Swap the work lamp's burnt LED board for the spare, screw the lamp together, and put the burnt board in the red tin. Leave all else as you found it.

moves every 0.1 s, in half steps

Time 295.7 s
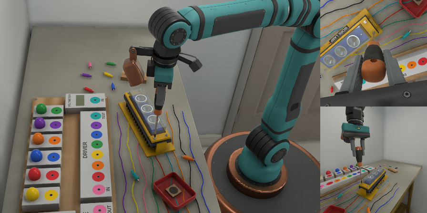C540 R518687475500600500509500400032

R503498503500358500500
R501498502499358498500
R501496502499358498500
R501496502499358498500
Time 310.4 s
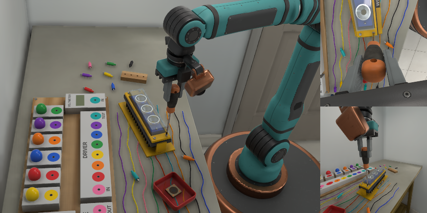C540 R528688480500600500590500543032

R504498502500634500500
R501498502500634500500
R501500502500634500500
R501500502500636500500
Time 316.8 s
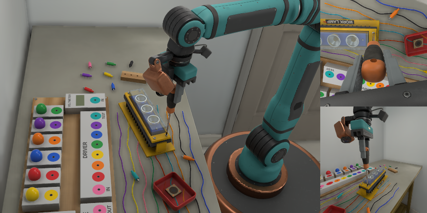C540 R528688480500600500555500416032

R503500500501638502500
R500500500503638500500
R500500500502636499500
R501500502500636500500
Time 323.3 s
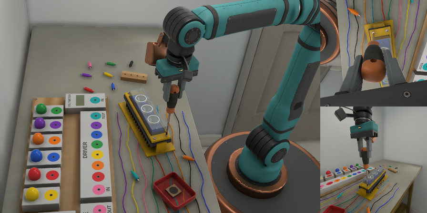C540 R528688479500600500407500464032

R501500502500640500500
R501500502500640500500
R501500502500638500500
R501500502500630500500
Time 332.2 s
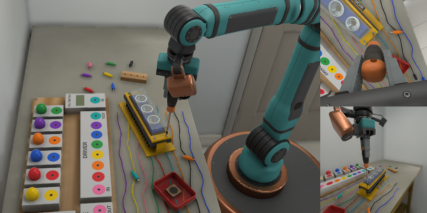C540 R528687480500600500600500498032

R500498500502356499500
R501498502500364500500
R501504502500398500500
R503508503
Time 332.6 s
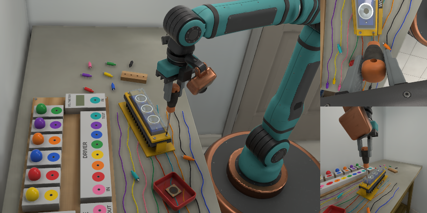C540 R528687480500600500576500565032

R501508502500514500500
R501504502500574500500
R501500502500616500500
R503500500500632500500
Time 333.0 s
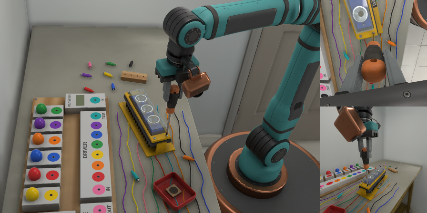C540 R528688480500600500595500531032

R503500500500636500500
R503500500500636500500
R503500500500636500500
R501500502500636500500
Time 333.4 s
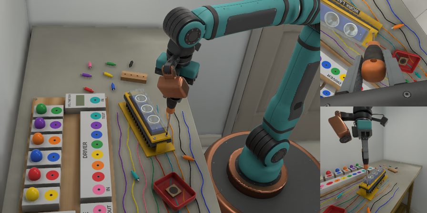C540 R528688480500600500589500455032

R501500502500638500500
R501500502500638500500
R501500502500638500500
R503500500501636502500
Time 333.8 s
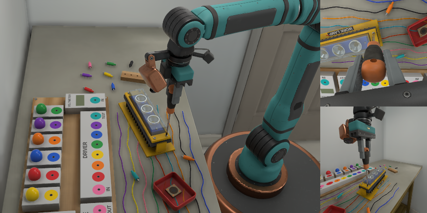C540 R528688480500600500530500405032

R503500500501636502500
R501500502501636502500
R501500502500638500500
R501500502500638500500
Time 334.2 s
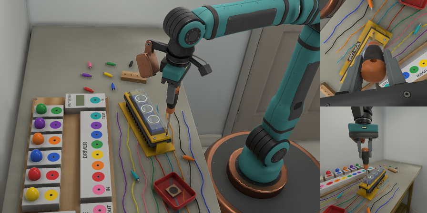C540 R528688480500600500463500407032

R501500502502638499500
R501500502502636499500
R501500502502636499500
R501500502502636499500
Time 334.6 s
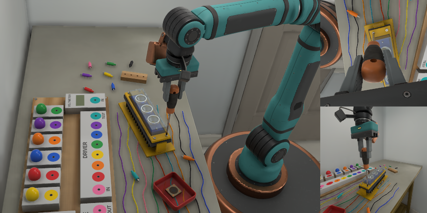C540 R527688480500600500405500470032

R501500502502636499500
R501500502502630499500
R501500502500594500500
hold
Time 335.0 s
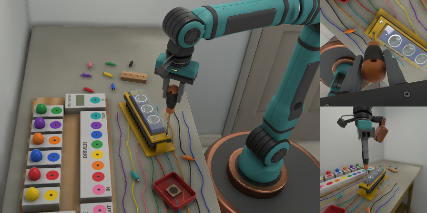C540 R527688480500600500407500536032

hold
hold
hold
R501500502500548500500
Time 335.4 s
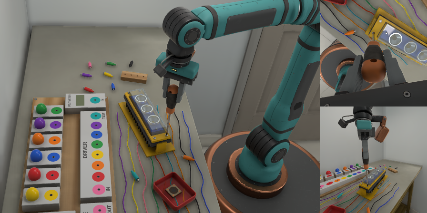C540 R527688480500600500408500539032

R503500500500586500500
R503500500500584500500
R503500500500550500500
hold
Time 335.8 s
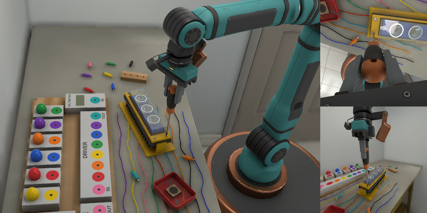C540 R527688480500600500431500572032

R501500502
hold
hold
R501492502500486500500
R503486500500464500500
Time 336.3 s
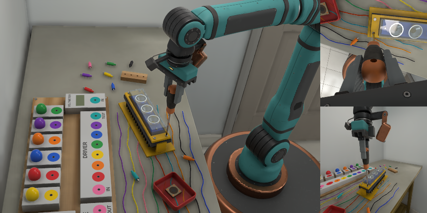C540 R527688480500600500432500573032

R503486500500426500500
R503490500500392500500
R501494502500370500500
R501496502500360500500
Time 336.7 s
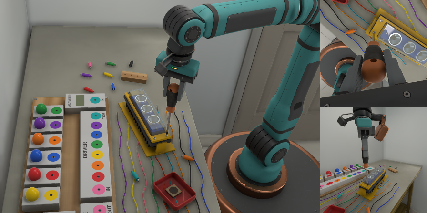C540 R527687479500600500404500527032

R503498500501358502500
R503498500500358503500
R503498500498358501500
R503498503500358500500
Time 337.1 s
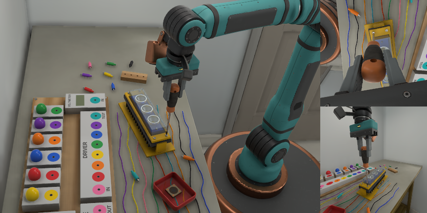C540 R527687479500600500415500447032

R503498503500358500500
R504498502500358500500
R504496502500358500500
R503498503500358500500
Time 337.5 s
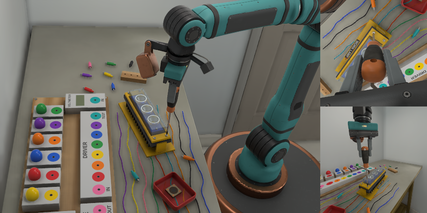C540 R528687479500600500482500402032

R501498502500356500500
R501498502499356498500
R501498502499358498500
R503498503499358498500
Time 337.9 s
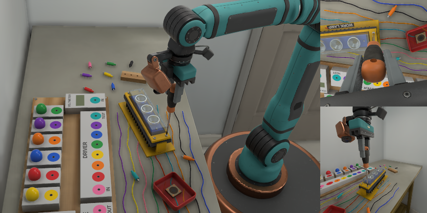C540 R528687479500600500561500421032

R503498503500358500500
R503496503500358500500
R501496502500358500500
R501498502499358498500
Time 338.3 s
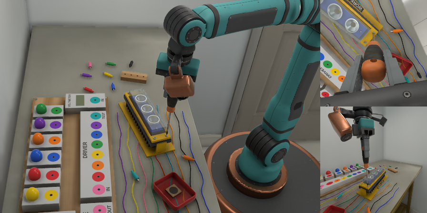C540 R528687480500600500598500481032

R501498502499356498500
R501500502500364500500
R501504502500396500500
R501508502500440500500
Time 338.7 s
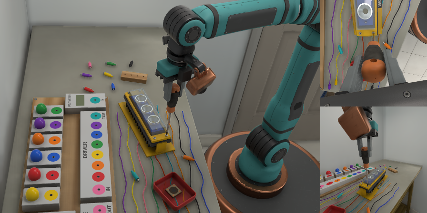C540 R528687480500600500581500559032

R501508502500498500500
R501504502500542500500
R501500502500572500500
R501500502500578500500
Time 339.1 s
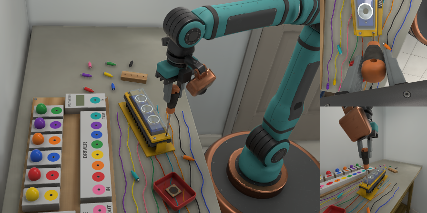C540 R528688480500600500583500556032

R501500502500558500500
hold
hold
hold
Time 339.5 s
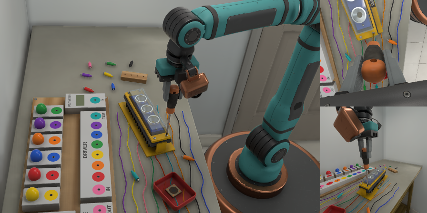C540 R528688480500600500594500534032

hold
R503500500500548500500
R503500500500586500500
R503500500500584500500
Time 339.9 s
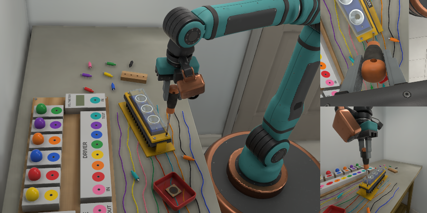C540 R528688480500600500599500514032

R503500500500550500500
hold
hold
hold
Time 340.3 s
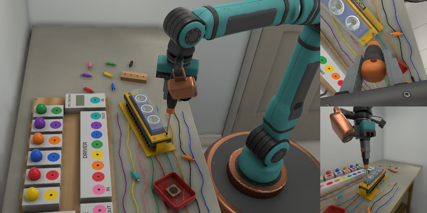C540 R528688480500600500600500493032

hold
R501500502500548500500
R501500502500586500500
R501500502500584500500
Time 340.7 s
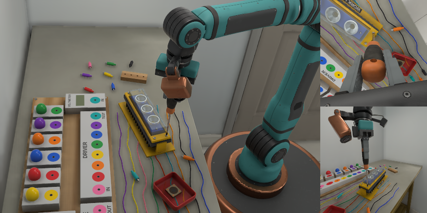C540 R528688480500600500594500466032

R501500502500552500500
hold
hold
hold
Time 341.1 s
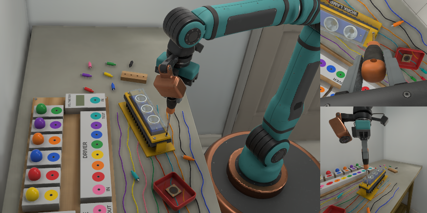C540 R528688480500600500589500453032

hold
R501472502500496500500
R501444504500488500500
R494418521500474500500
R484418546500462500500
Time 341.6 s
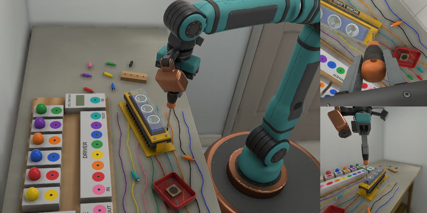C540 R527681480500600500591500459032

R469442580500454500500
R454470609500452500500
R447492625500450500500
R443500633501450502500
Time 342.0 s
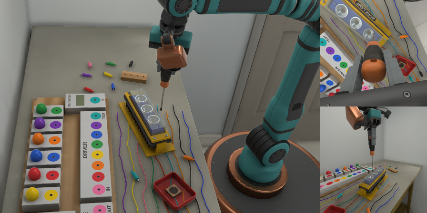C540 R520675496500600499599500485032

R443502633503450500500
R443502636503450500500
R443502633503450500500
R444504628501450502500
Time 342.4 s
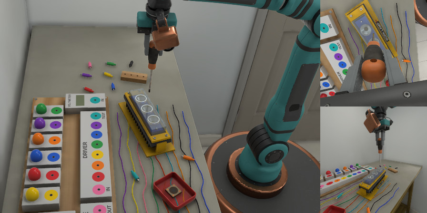C540 R510675518500600500599500515032

R456514602501450502500
R471526570501448502500
R487524537503430500500
R495514515502408499500
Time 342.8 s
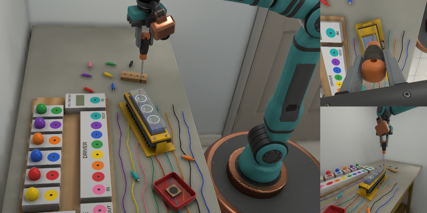C540 R504679532500600500589500545032

R498502504500392500500
R500500500500386500500
R503498500500384500500
R503498500500390500500
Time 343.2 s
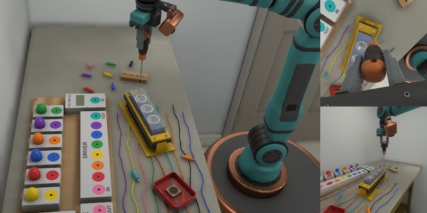C540 R504679532500600500544500590032

R502496499500420500500
hold
hold
R503498500
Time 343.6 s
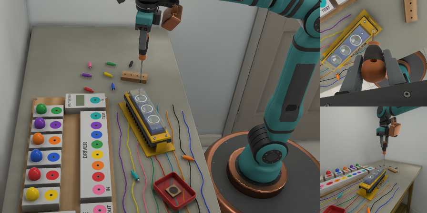C540 R504679532500600500511500599032

hold
hold
R503518500
R504536499
R504542499
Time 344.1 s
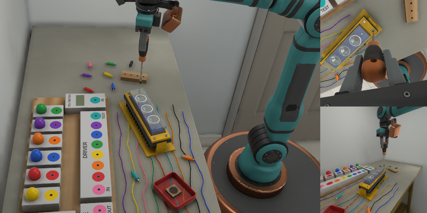C540 R504682532500600500511500599032

R503534500
R503522500
R501514502500506500500
R503508500500542500500
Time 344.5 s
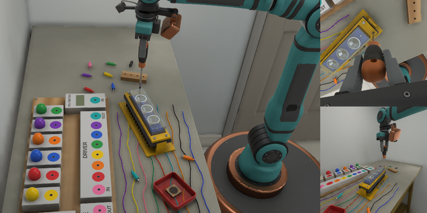C540 R504687532500600500511500599032

R503502500500584500500
R503500500500618500500
R503500500500630500500
R503500500500634500500
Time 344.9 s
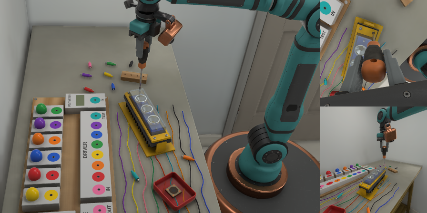C540 R504687532500600500555500583032

R503500500500634500500
R503500500500636500500
R503500500500634500500
R503500500500634500500
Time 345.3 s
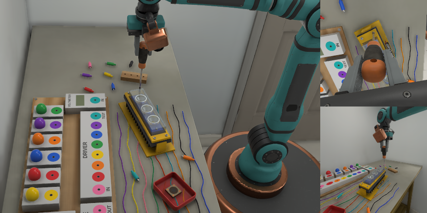C540 R504687532500600500599500510032

R503502500500634500500
R503502500500634500500
R503502500500634500500
R503502500500634500500
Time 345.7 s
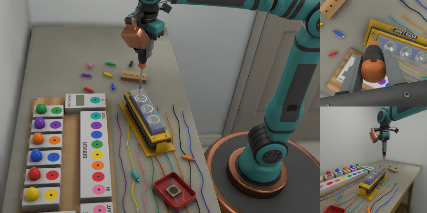C540 R504687532500600500578500437032

R503502500500636500500
R500502500500636500500
R500502500500636500500
R500502500502634499500
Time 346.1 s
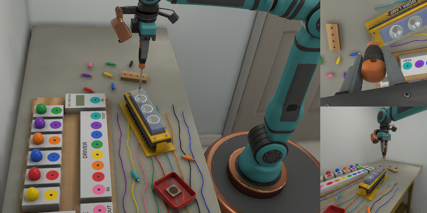C540 R504687532500600500510500400032

R503502500500634500500
R503502500500634500500
R503502500500634500500
R503502500502634499500
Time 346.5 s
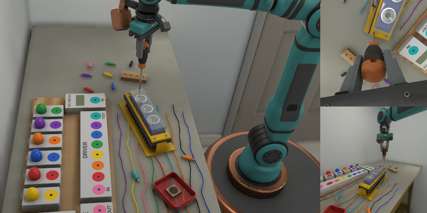C540 R504688532500600499437499423032

R501502502502634499500
R503502500502634499500
R503502500502634499500
R503502500502636499500
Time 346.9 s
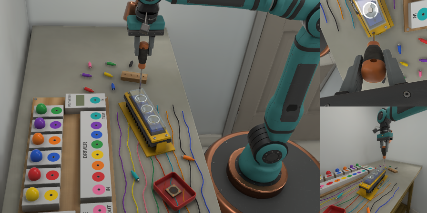C540 R504688532500600500401500490032

R501502502502636499500
R501502502500636500500
R501502502500634500500
R503502500500634500500
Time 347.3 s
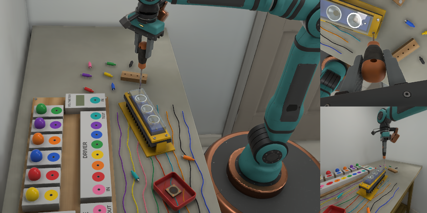C540 R504688532500600500423500564032

R503502500500626500500
R503500500500590500500
R501500502499548498500
hold
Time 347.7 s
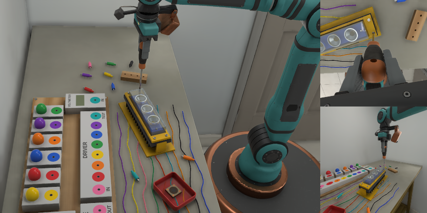C540 R504688532499600500470500596032

hold
hold
R503494500502484499500
R502486499502464499500
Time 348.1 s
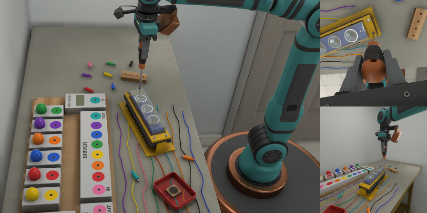C540 R504688532500600500471500596032

R502486499500426500500
R502488499500392500500
R503494500501370502500
R503496500501360502500
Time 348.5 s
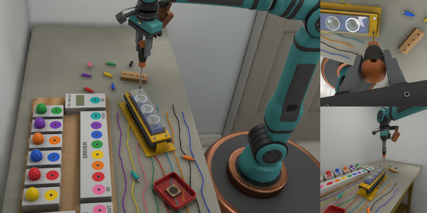C540 R504686532500600500426500567032

R503498500501358502500
R503498500500358500500
R503498500500358500500
R503498500500358500500
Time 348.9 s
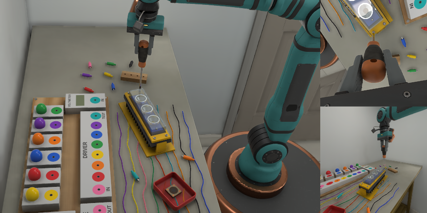C540 R504686532500600500400500491032

R503498500498358501500
R503498500498358501500
R503498500500358500500
R503498500500358500500
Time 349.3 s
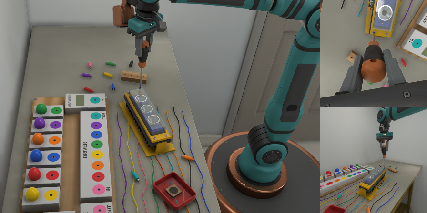C540 R504686532500600500439500420032

R503498500500358500500
R503496500500358500500
R503496500500358500500
R503498500500356500500
